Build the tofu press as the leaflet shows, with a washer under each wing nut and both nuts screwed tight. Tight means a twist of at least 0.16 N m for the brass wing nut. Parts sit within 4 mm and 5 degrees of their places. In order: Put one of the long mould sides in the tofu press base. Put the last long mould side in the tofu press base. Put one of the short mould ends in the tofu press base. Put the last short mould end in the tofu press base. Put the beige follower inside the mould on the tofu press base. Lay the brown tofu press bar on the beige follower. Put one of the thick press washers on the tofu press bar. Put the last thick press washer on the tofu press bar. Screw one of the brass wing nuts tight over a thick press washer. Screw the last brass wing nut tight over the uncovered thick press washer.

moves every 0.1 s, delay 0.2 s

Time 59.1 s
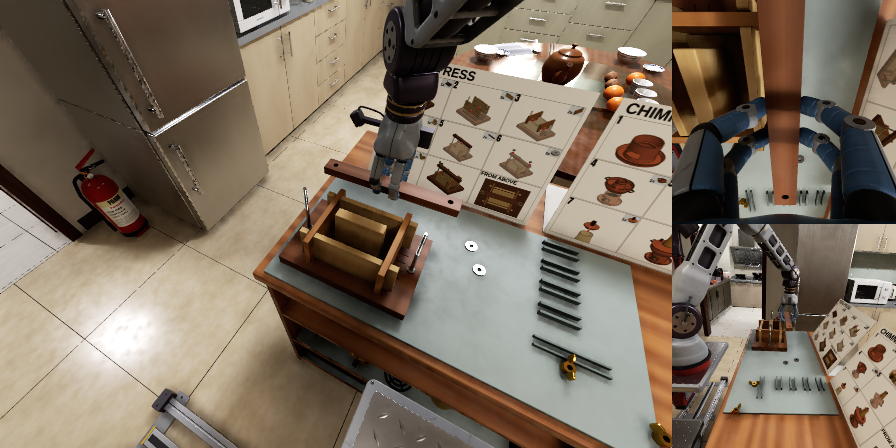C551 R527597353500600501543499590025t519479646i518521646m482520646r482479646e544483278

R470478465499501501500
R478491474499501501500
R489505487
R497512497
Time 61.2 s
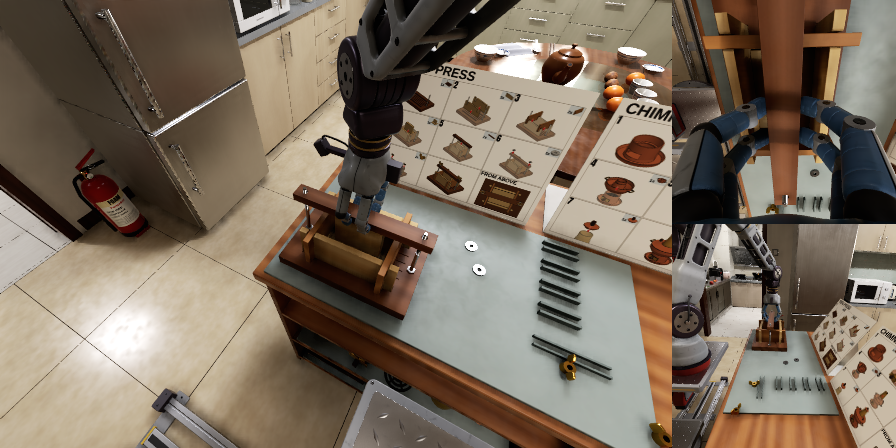C551 R513601336500600500545500589025t519479646i518521646m482520646r482479646e539478267

hold
Rt500517493i500473489m500474489r500526489
Rt500511498i500480494m500480494r500520494
Rt500489505i500505504m500505504r500496504
Rt500464505i500532505m500533505r500468505
Rt500457502i500545502m500546502r500457502
Rt500463495i500543496m500543496r500457496
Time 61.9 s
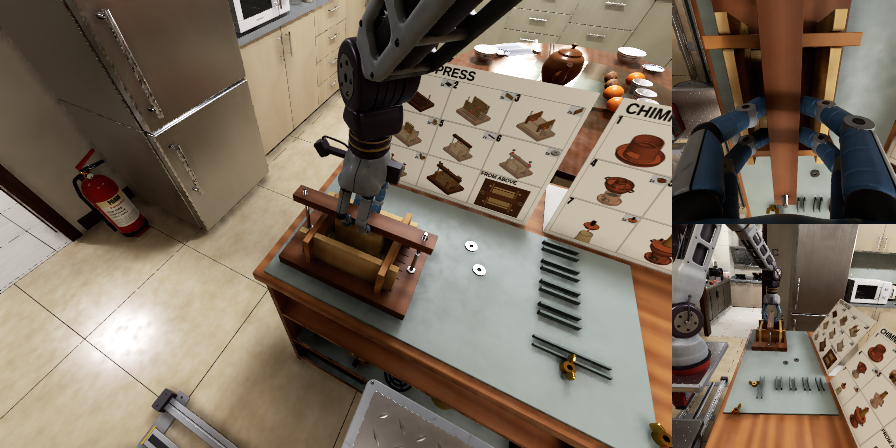C551 R513601336500600500545500589028t519477648i518521648m482521647r482477647e539478267

Rt500480495i500526495m500525495
Rt500492497i500512496m500512496r500488496
Rt500497499
Rt500498499
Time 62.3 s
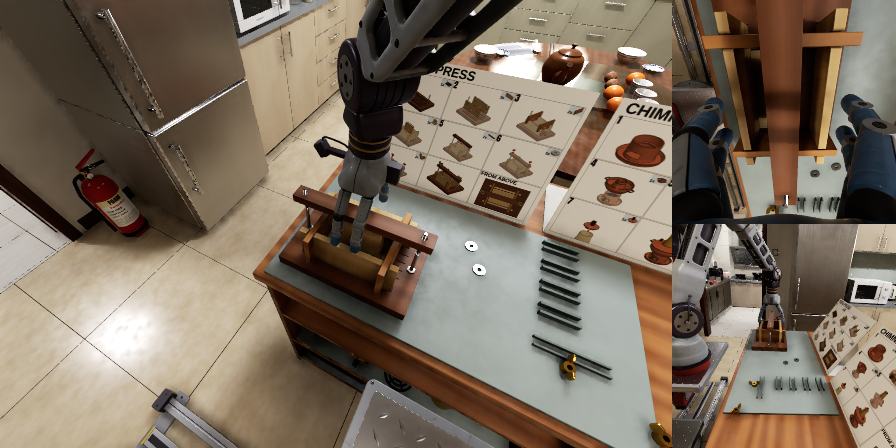C551 R513601336500600500545500589126t519428647i518571648m482571648r482429647e539478267

R500497500t500508500i500498500m500498500r500503500
R500489500t500513500i500494500m500494500r500506500
R501478500500499500500t500512500i500491500m500491500r500509500
R504466501500498500500t500507500i500490500m500490500r500510500
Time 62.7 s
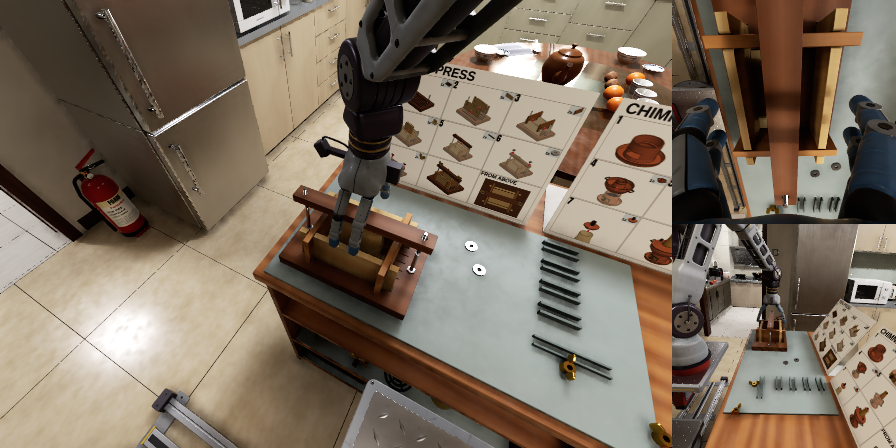C551 R513601336500600500545500589126t519428647i518573647m482573647r482427647e539478267

R511465502500494500500t500505500i500490500m500490500r500510500
R525479503499488500500i500490500m500490500r500510500
R536495504499482500500t500504500i500490500m500489500r500511500
R542502505500480500500t500505500i500489500m500489500r500511500
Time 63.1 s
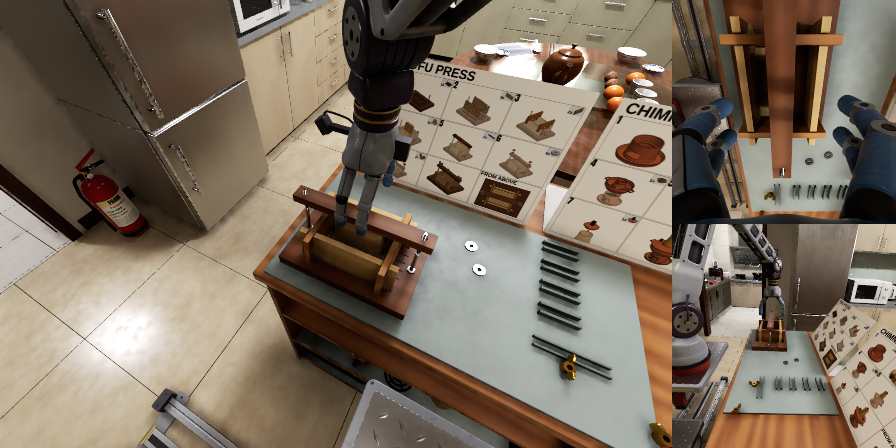C551 R515589336499600500541500591102t519442647i518560647m482561647r482440647e542475261

R542503505500480500500t500506500i500489499m500489499r500511498
R542504505500480499500t500507499i500489494m500489494r500511493
R541504504500479499500t500507500i500489490m500489490r500511489
R541504504501479499500t500508497i500490487m500490487r500510487
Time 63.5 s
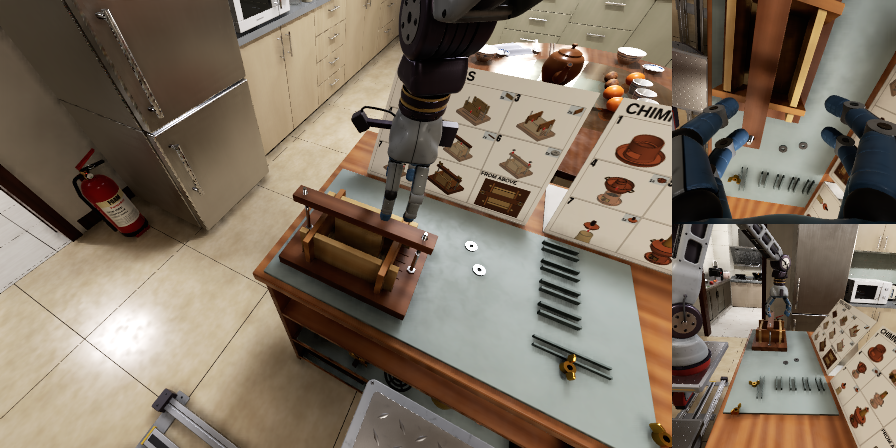C551 R531588338499600500516500599083t519448647i518547647m482547647r482453646e547474260

R542504505500480500500t500508493i500491489m500491489r500510490
R542503505500480500500t500508490i500491494m500491494r500510495
R542503505500480499500t500509488i500497498m500496498r500503499
R541503504500480499500t500509491i500497500m500496500r500503500
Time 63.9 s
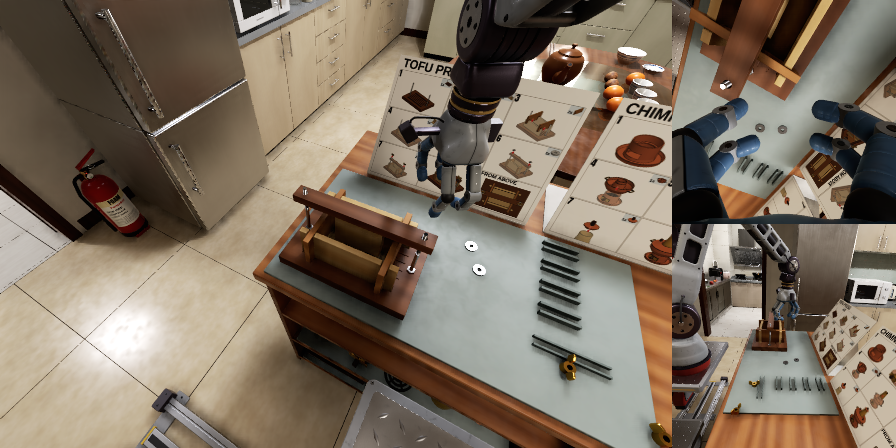C551 R548590340499600500487500599057t519459644i518532633m482532633r482469632e552475262

R541505505500480499500t500509495i500497500m500497500r500502500
R542506505500479500500t500507498
R540513505500480500500t500498503i500494498m500495498r500506498
R535527504501483499500t500493503i500499500m500499500r500501500
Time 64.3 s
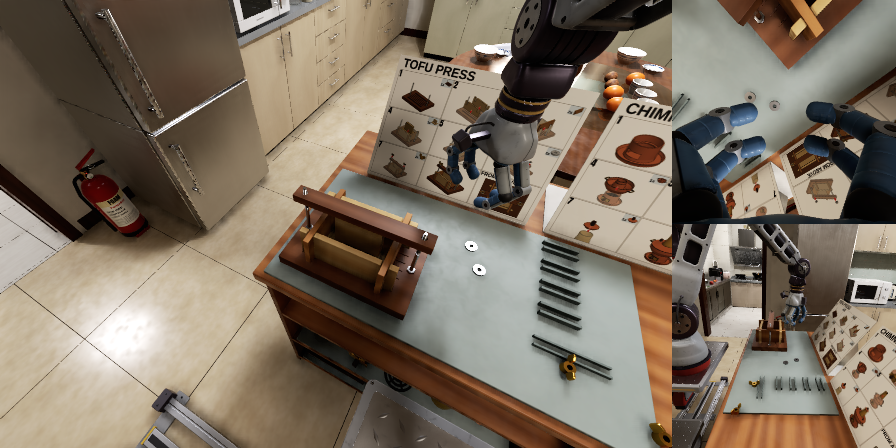C551 R566591343499600500459500591040t519471631i518527631m482527631r482474631e558476265

R526542503501487499500t500497499r500499500
R514552501500493499500t500503497
R505557500i500501500m500501500
R501557500
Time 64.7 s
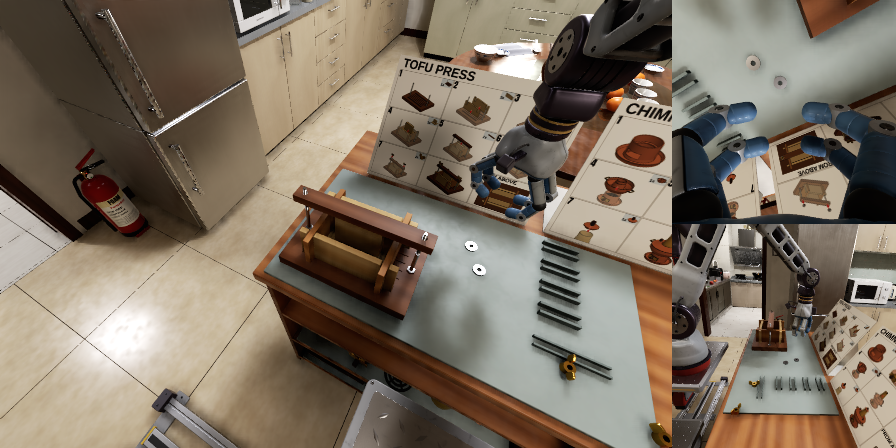C551 R580602345499600500438499578040t519468633i518524631m482524631r482476630e564480272

R500550500501500500500t500503500
R500536500t500503500
R500521500
R500510500
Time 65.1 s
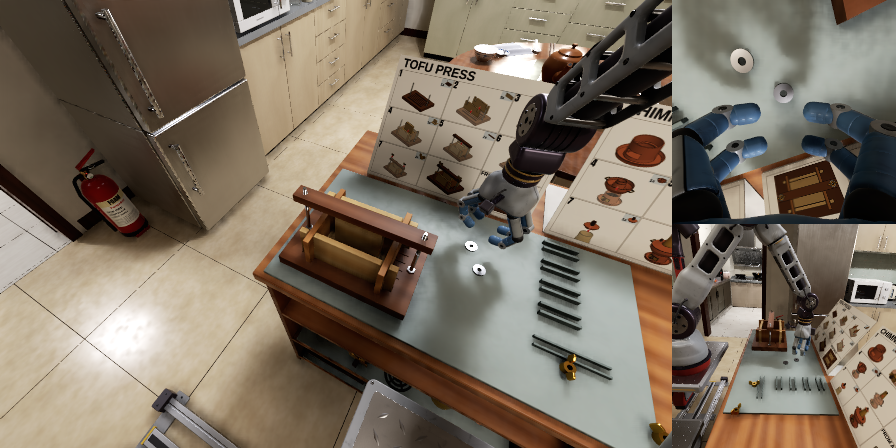C551 R582626345500600500436500577036t519473631i518525631m482525631r482475630e569490288

R499504500
hold
R500501500
hold
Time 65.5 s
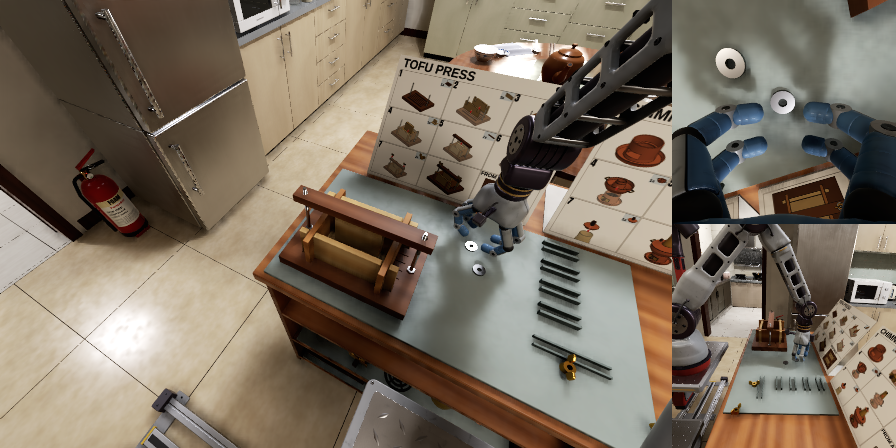C551 R582630345500600501436499577034t519475631i518525631m482525631r482475630e569491290

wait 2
R500505500
R501510499499499500500
R501513499
R500511500
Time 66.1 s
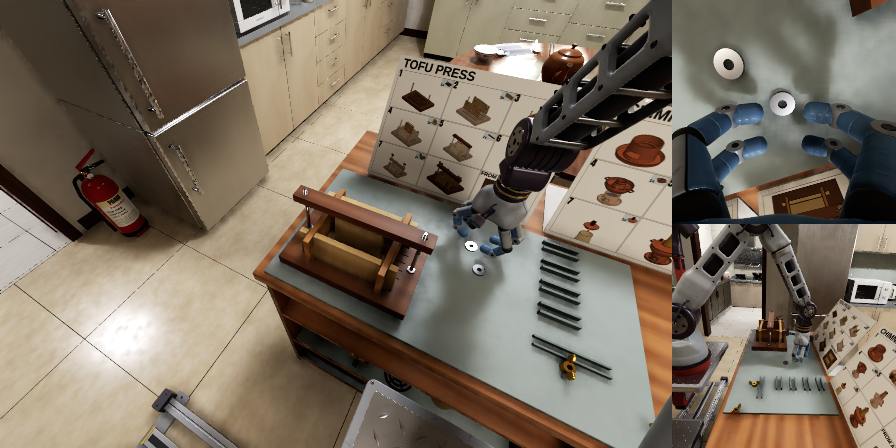C551 R582632345500600501436499577034t519475631i518525631m482525631r482475630e569492290

R500507500
R500503500
hold
Rt500501500i500498500m500498500r500502500
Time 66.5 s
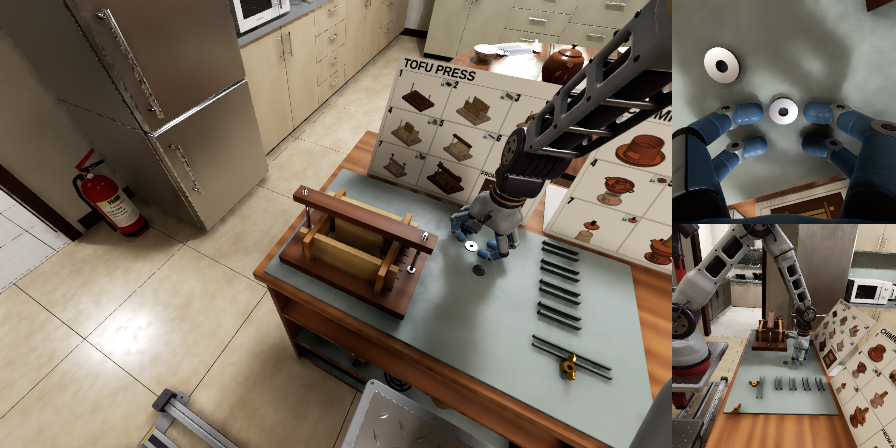C551 R582636345500600500436500577034t519475631i518525630m482525630r482475630e570494293

Rt500505500i500495500m500495500r500505500
hold
R500501500i500495500m500495500r500505500
Rt500502500i500495500m500495500r500505500
Rt500502500i500495500m500495500r500505500
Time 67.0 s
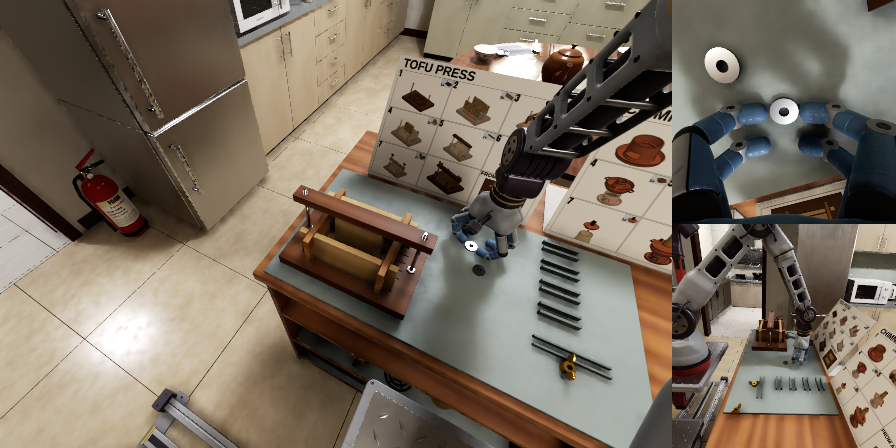C551 R582636345500600500436500577026t519479631i518521630m482521630r482479630e570494293

Rt500503500i500495500m500495500r500505500
Rt500501500i500500501m500495500r500505500
Rt500499500i500501500m500495500r500505500
Rm500495500r500505500
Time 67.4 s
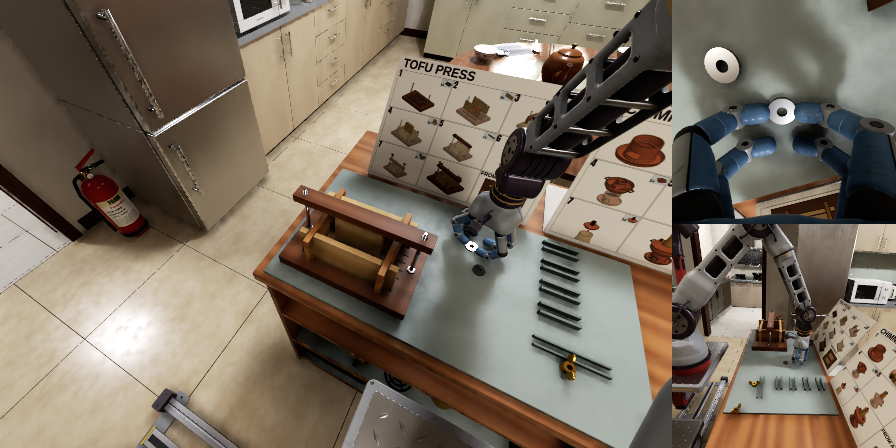C551 R582636345500600500436500577020t519481631i518517631m482515630r482485630e570494293

Rm500495500r500505500
Rm500495500r500505500
Rm500495500r500505500
Rm500496500r500504500
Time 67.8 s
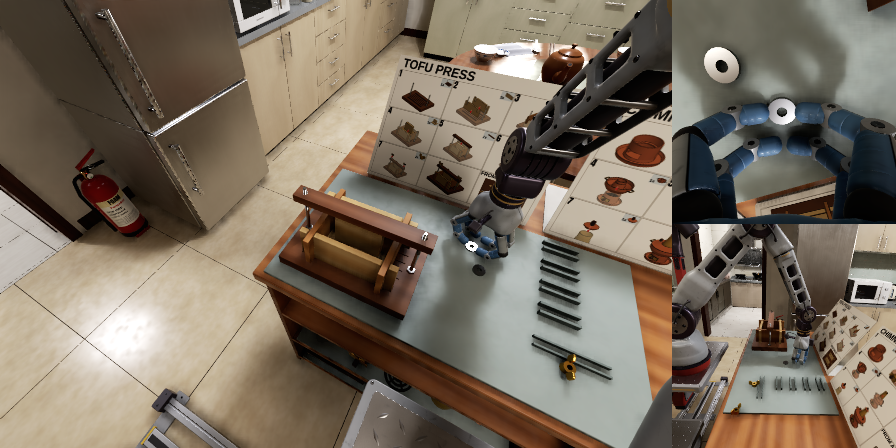C551 R582636345500600500436500577022t519480630i518518630m482509630r482491630e570494293

Rt500504499i500497499m500498499r500502499
Rt500507498i500493497m500495497r500505497
Ri500494498m500496497
Rt500505499i500494498m500496498
Rm500496498
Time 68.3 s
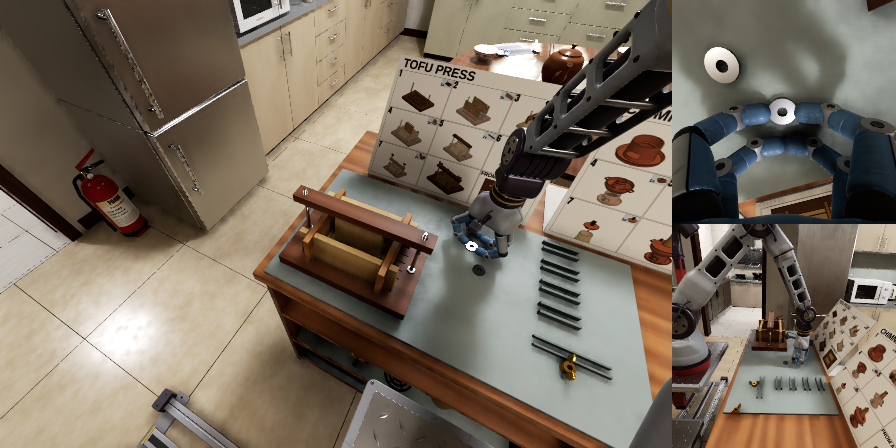C551 R582636345500600500436500577018t519482630i518517630m482506630r482494630e570494293

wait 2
R500499500
R500496500
R500493500
R500491500
R500486500t500505498i500492497m500494497r500506497
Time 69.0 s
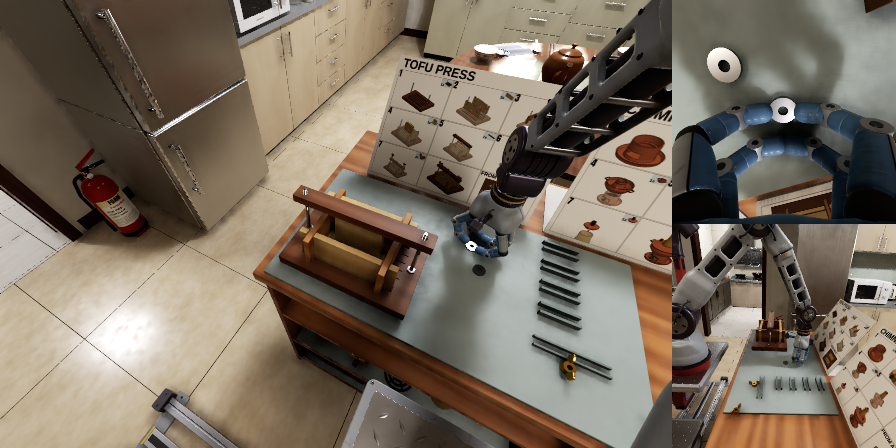C551 R582634345500600500436500577018t519483631i518517630m482506630r482494630e570494293

R498481500t500507497i500490496m500492496r500507496
R488473495500497500500i500489496r500508496
R477466490500494500500
R469462486500491500500
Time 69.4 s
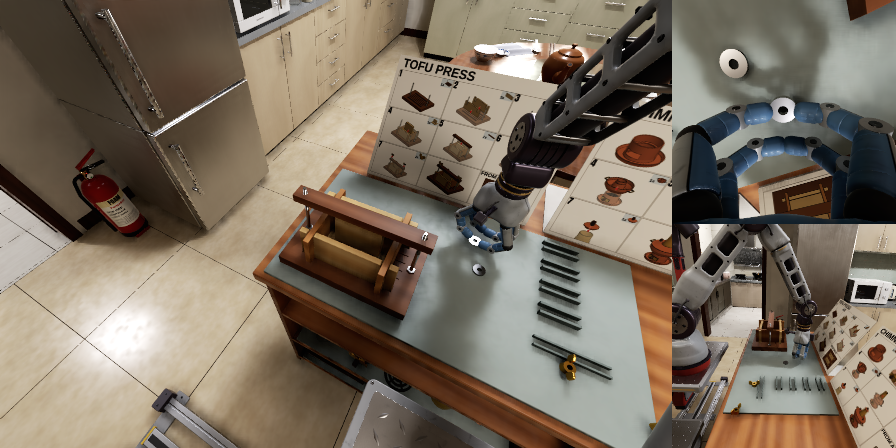C551 R581628344500600500436500576017t519483631i518517631m482506630r482494630e569491289

R467462485500490500500
R465462484500490501500
R464462484499490501500
R464463485499490500500
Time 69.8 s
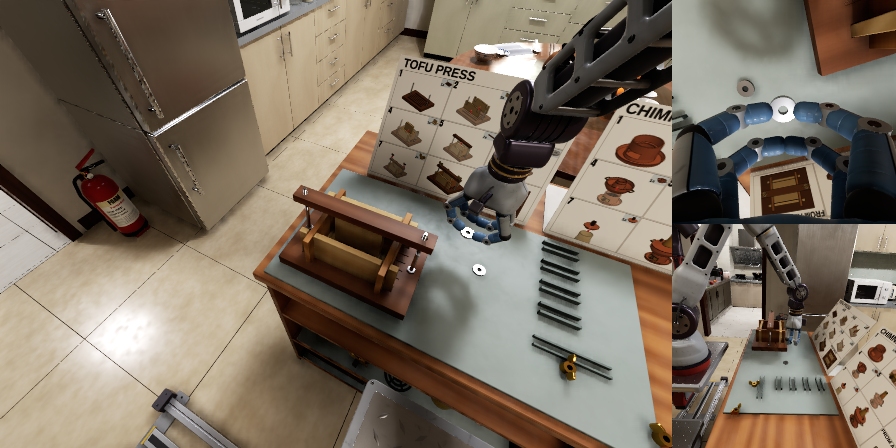C551 R569613338500600501426500568017t519483631i518516632m482506630r482494630e561482276

R465463485500490500500
R465463484500490501500
R466465485500491501500
R470481487499492501500
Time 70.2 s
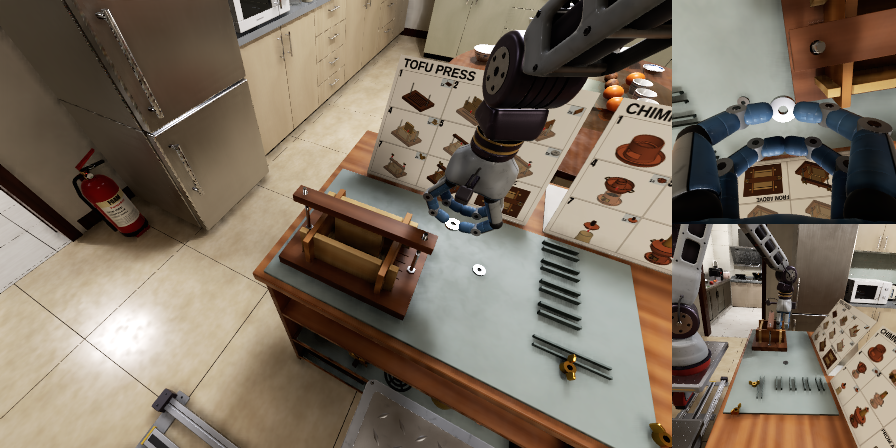C551 R554597332500600501417500556017t519483631i518516632m482506630r482494630e554474261

R476498490499493500500
R487511494
R495513497
R500511500500500501500
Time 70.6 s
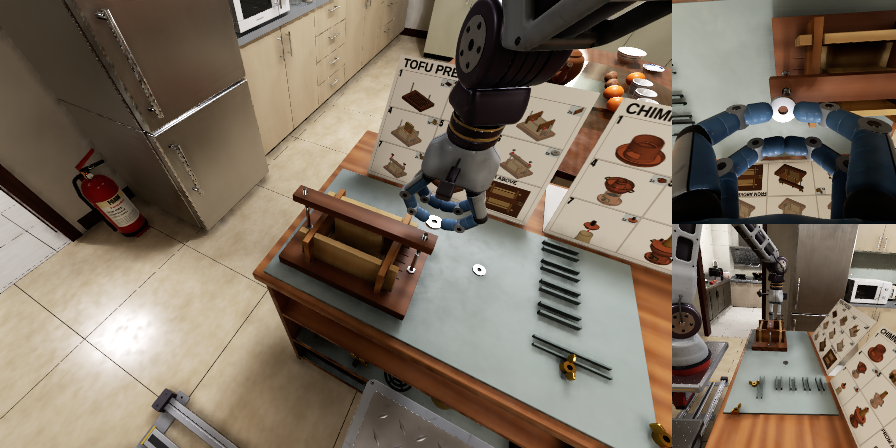C551 R542591326500600500412500547017t519483631i518516632m482506630r482494630e551472251

R500505501
R500502500
R500501500
Rt500508496i500489494
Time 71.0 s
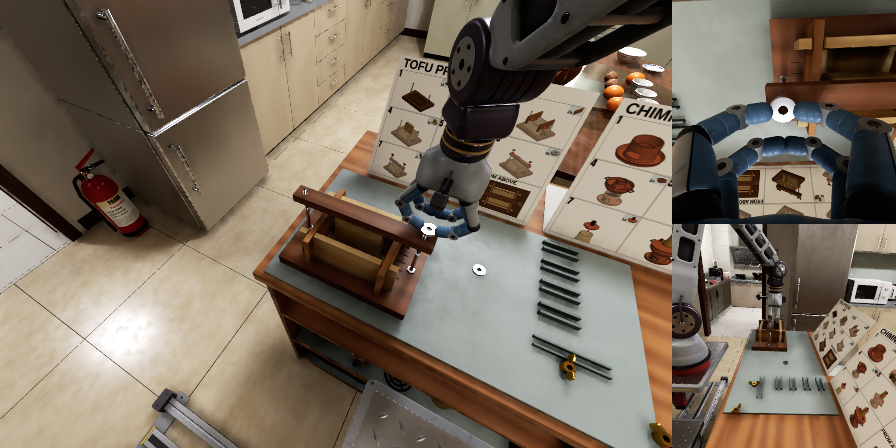C551 R542595326499600500412499547017t519483631i518516632m482506630r482494630e551472253

hold
hold
R500502500
R499505500
R499507500
